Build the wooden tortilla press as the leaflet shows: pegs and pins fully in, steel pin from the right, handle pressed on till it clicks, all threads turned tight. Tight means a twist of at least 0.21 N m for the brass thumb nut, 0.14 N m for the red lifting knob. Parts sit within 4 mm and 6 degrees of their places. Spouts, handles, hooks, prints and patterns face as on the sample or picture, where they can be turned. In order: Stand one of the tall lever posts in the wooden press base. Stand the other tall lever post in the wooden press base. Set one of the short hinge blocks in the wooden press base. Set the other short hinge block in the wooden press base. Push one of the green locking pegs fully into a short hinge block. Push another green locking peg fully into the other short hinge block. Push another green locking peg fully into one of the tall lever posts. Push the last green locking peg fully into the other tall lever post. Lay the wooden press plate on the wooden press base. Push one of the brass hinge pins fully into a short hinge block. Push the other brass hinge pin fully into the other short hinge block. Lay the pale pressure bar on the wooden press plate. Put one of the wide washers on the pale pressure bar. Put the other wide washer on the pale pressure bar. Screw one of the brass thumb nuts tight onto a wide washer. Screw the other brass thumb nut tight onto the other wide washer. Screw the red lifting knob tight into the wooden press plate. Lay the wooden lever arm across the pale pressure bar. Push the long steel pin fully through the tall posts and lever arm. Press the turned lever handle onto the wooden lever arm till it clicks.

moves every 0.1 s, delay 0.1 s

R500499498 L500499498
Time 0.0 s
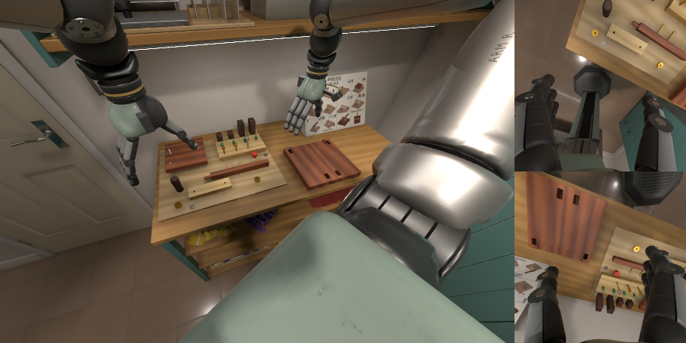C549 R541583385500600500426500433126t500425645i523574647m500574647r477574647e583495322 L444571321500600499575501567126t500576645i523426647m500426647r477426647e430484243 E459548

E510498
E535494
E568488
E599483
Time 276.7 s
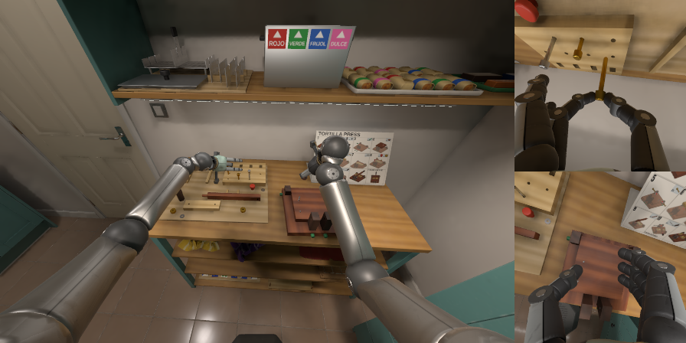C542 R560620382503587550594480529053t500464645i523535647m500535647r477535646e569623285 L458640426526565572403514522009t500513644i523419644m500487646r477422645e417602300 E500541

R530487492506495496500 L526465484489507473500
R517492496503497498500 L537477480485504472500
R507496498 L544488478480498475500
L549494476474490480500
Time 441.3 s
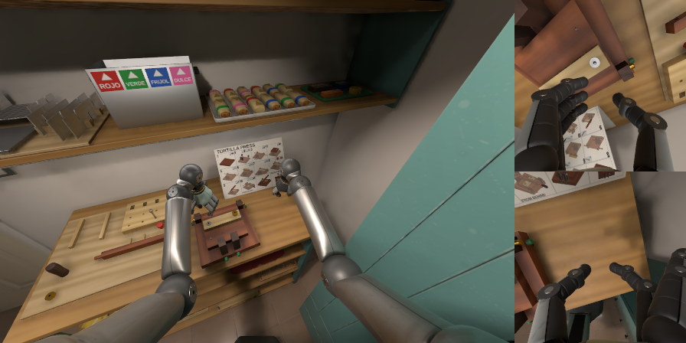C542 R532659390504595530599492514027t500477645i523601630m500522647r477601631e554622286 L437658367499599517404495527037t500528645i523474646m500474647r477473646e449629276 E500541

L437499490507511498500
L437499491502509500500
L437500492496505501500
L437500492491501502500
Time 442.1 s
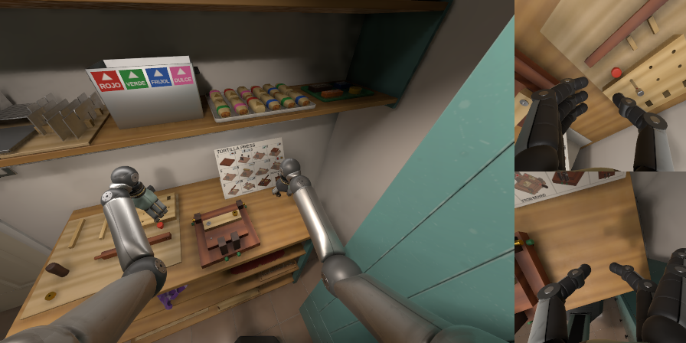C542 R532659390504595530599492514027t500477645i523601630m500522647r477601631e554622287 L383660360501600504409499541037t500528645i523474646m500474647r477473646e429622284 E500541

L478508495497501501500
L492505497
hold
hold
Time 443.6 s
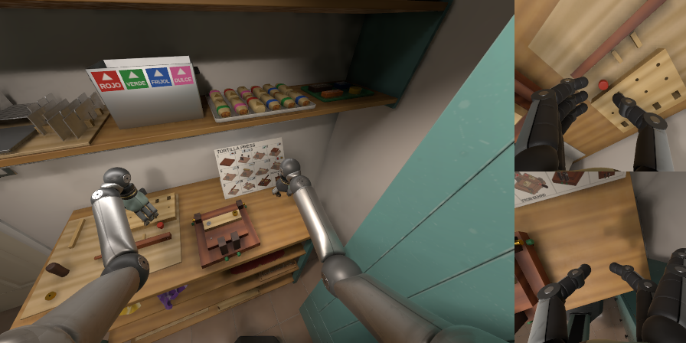C542 R532659390504595530599492514027t500477645i523601630m500522647r477601631e554622287 L375663358500600499409500542037t500528645i523474646m500474647r477473646e418619285 E500541

B498515532
B496523547
B495529559
B494532566
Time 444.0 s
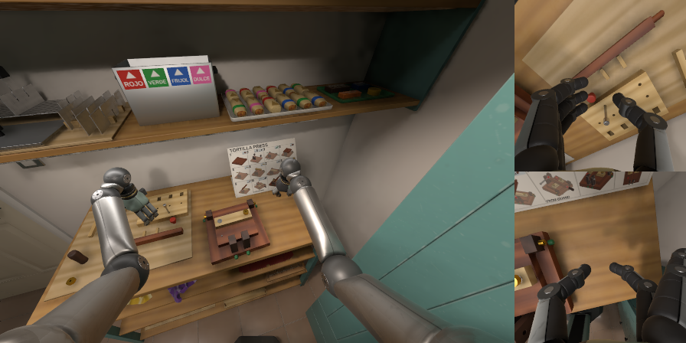C542 R531659389503595530599493514027t500477645i523601630m500522647r477601631e551622286 L374662358499600499409500541037t500528644i523474646m500473647r477473646e415619284 E500541

B494533569
B494531565
B495528559
B496522548
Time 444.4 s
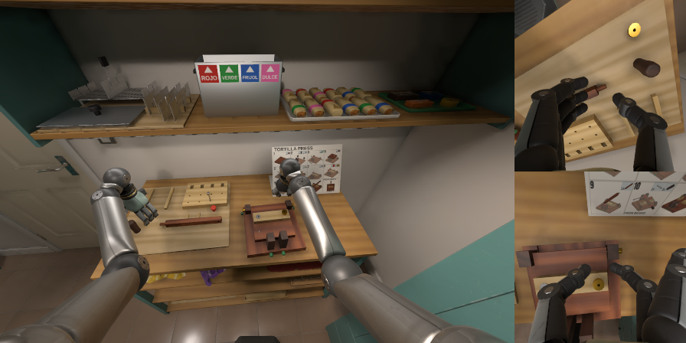C542 R533659389504595530599491514027t500477645i523601630m500522647r477601631e555623286 L375664358501600499409501541037t500528645i523474646m500474647r477473646e419619284 E500541

B498515534
B499507517
hold
hold
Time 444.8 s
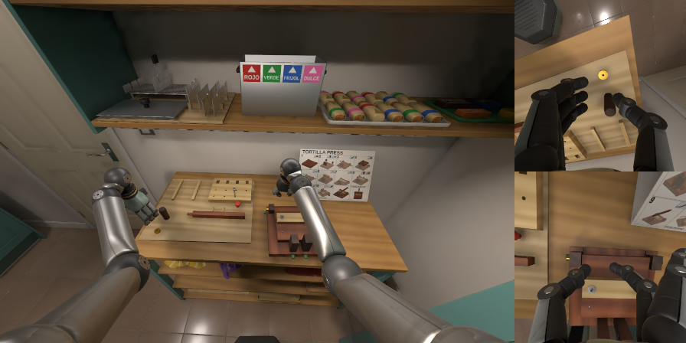C542 R534659390504595530599491514027t500477645i523601630m500522647r477601631e556622287 L376663359501600500409501542037t500528644i523474646m500474647r477473646e420619285 E500541

hold
hold
hold
hold
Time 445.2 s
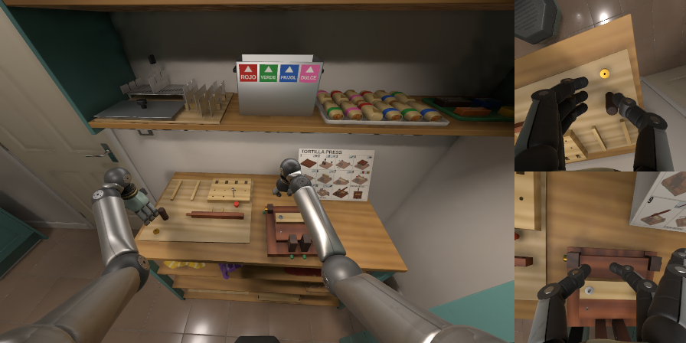C542 R532659390503595530599492514027t500477645i523601630m500522647r477601631e553622286 L375663358500600499409500542037t500528645i523474646m500473647r477473646e417619285 E500541

hold
hold
hold
L502508499
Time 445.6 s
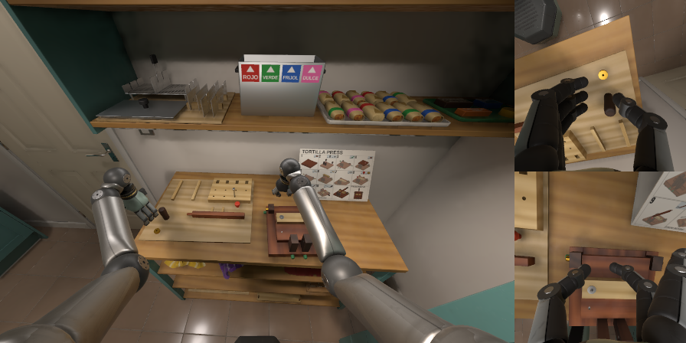C542 R532659390504595530599492514027t500477645i523601630m500522647r477601631e554622287 L375663358500600499409500541037t500528645i523474646m500473647r477473646e418619285 E500541

L500521498
L500537498
L501545499
L501540499501499500500
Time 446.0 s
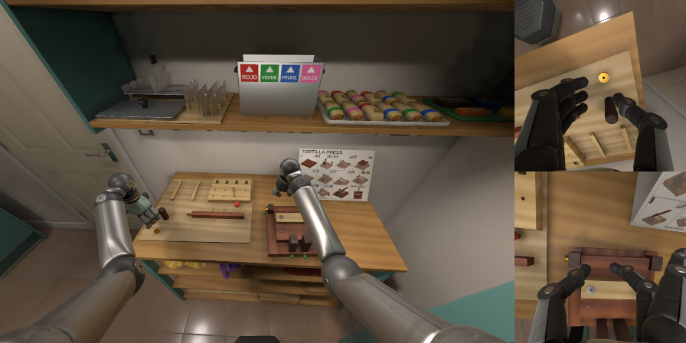C542 R532659390504595530599492514027t500477645i523601630m500522647r477601631e554622287 L375672359500600499409500542037t500528644i523474646m500474647r477473646e415620282 E500541

L501526499
L502513499
hold
hold
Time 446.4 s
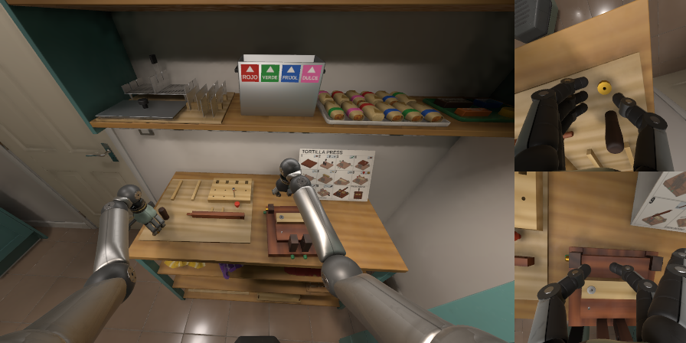C542 R532659390504595530599492514027t500477645i523601630m500522647r477601631e554622287 L375685359500600500409500541037t500528644i523474646m500473647r477473646e411620279 E500541

hold
L500503500
L499509501
L498514502500501501500
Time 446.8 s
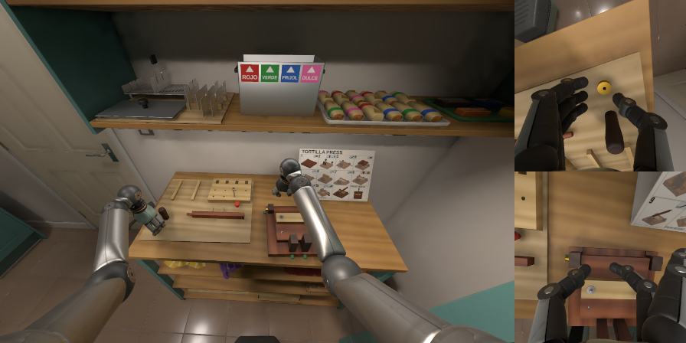C542 R532659390504595530599492514027t500477645i523601630m500522647r477601631e554622287 L375686359500600500409500541037t500528644i523474646m500473647r477473646e411620280 E500541

L498517502t500499500i500501500m500502500r500501500
L498516500t500496500i500505500m500505500r500505500
L500511499501500500500t500492500i500508500m500509500r500508500
L501505499t500490500i500509500m500505500r500510500
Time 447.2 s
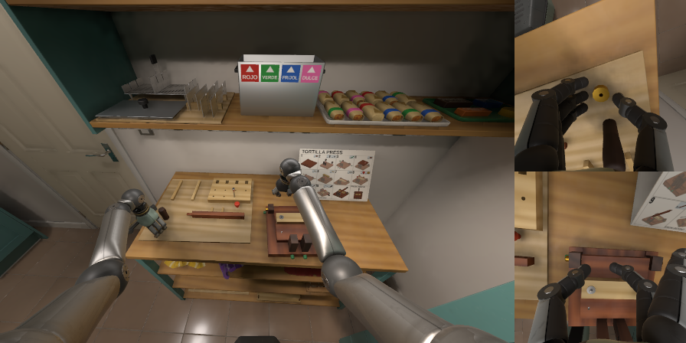C542 R532659390504595530599492514027t500477645i523601630m500522647r477601631e554622287 L374693360500600500409500542035t500527644i523475646m500475647r477475646e407617281 E500541

Lt500496500i500504500m500505500r500505500
Lt500501500m500501500r500501500
L502499498t500496498i500501499m500504498r500501499
Lt500490497i500504499m500507498r500504499
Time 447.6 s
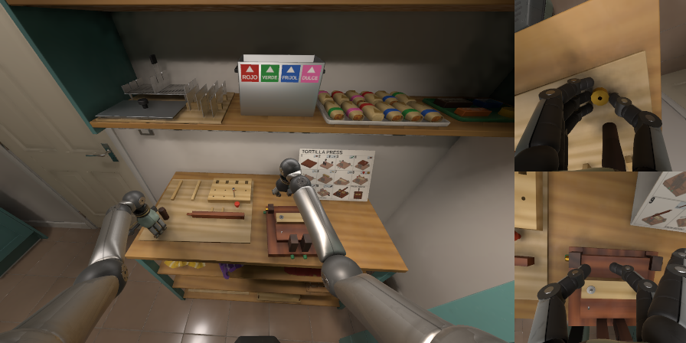C542 R532659390504595530599492514027t500477645i523601630m500522647r477601631e554622287 L373695360500600501409499542025t500522645i523482646m500480647r477482646e407617281 E500541

Lt500485495i500506498m500508497r500506498
Lt500487495
Lt500488496i500504499m500512497r500504499
Lt500490497m500515496
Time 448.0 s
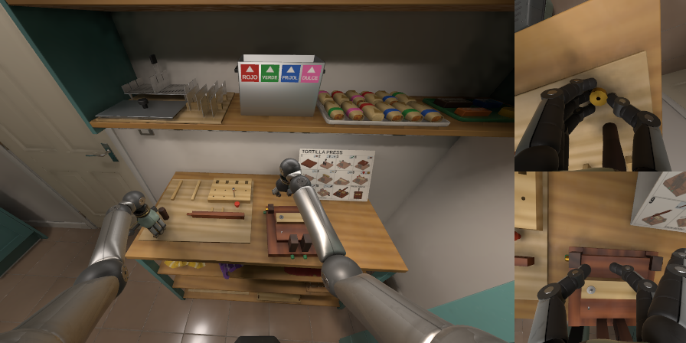C542 R532659390504595530599492514027t500477645i523601630m500522647r477601631e554622287 L374695360500600501409499542022t500517643i523487645m500478647r477487645e407617280 E500541

Li500502500
L501498499i500502500m500517495r500502500
L501495499
L501489499
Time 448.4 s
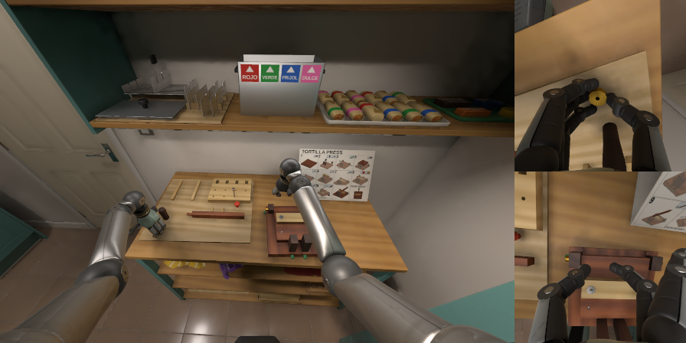C542 R532659390504595530599492514027t500477645i523601630m500522647r477601631e554622287 L374695360500600501409500542021t500517644i523489644m500478647r477489644e407617281 E500541

L505477499
L511466500500499500500
L518455502500498500500
L525449504500497500500
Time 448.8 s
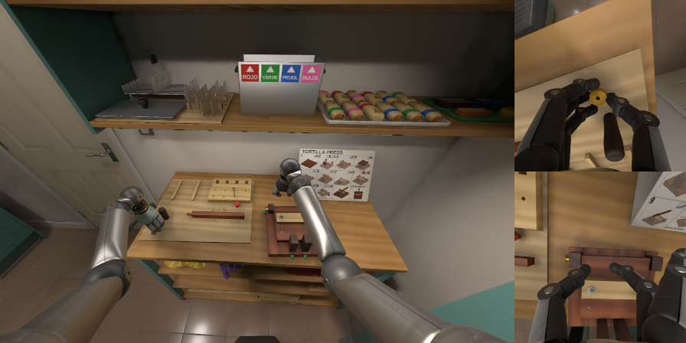C542 R532659390504595530599492514027t500477645i523601630m500522647r477601631e554622287 L375687360500600501409499541021t500517644i523490644m500478647r477490644e410619280 E500541

L532450506500497500500
L538457507499497500500
L548470509499497500500
L555484510499497500500
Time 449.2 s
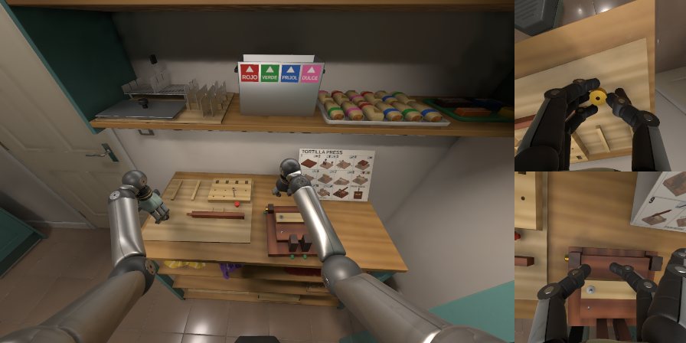C542 R532659390504595530599492514027t500477645i523601630m500522647r477601631e554622287 L388667363500600501407499537021t500517644i523490644m500478647r477490644e423621285 E500541

L560493510500497500500
L562495511500497500500
L563496511500497500500
L562495511500497500500
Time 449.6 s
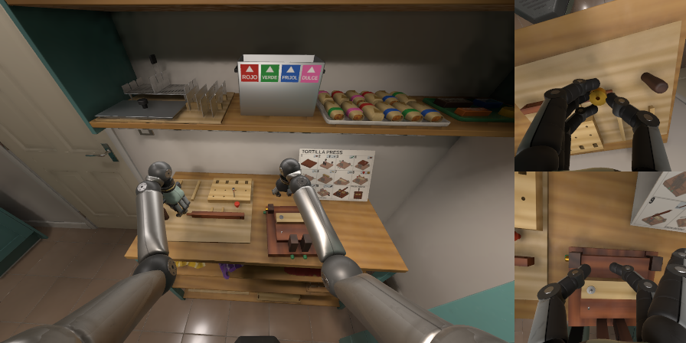C542 R532659390504595530599492514027t500477645i523601630m500522647r477601631e554622287 L412663368499600500405499533021t500517644i523490644m500478647r477490644e436622286 E500541

L562496511500497500500
L562496511500496500500
L562496511500496499500
L561496511500497499500
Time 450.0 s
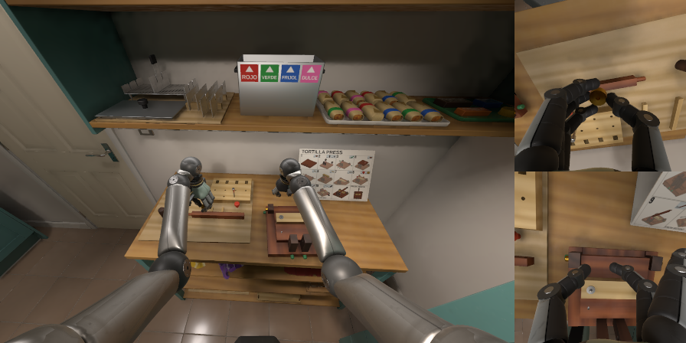C542 R532659390504595530599492514027t500477645i523601630m500522647r477601631e554622287 L439661374499600500404499528021t500517644i523490644m500478647r477490644e445621288 E500541

L559496510500497500500
L555496510501497500500
L541496507i500501500m500518495r500501500
L527497504500499499500
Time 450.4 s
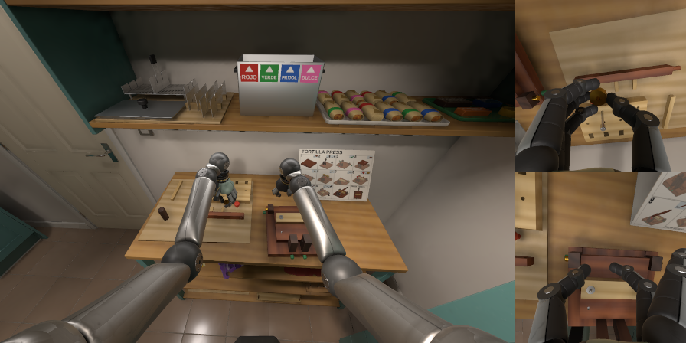C542 R532659390504595530599492514027t500477645i523601630m500522647r477601631e554622286 L464660379499600500403499523021t500517644i523490644m500478647r477490644e452615292 E500541

L513498501
hold
Lt500491498m500516495
Lt500492498i500499500m500514495r500499500
